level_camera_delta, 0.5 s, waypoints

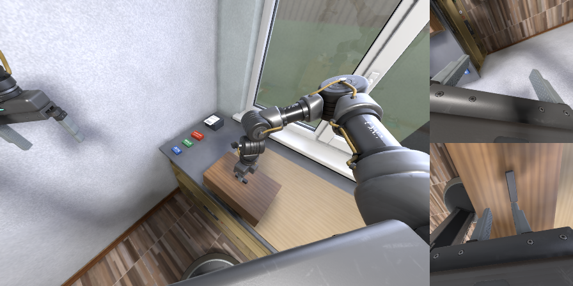R 129 577 346, 0 100 0, 68 0 73, 36. L -413 258 257, 0 100 0, -98 0 -22, 110. Base. Camera 780, 0 72 69, 100 0 0

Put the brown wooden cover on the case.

R493479473500500500500 L500500500 B500500500
